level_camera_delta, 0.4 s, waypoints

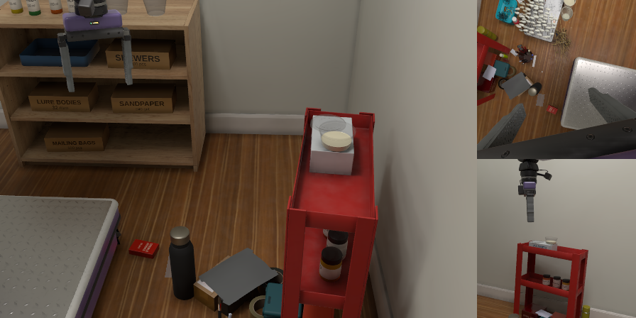R -299 489 1022, -1 99 -11, -92 -5 -38, 110. Camera 1256, 0 56 83, 100 1 0

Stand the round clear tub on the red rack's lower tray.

R514498501498496497500
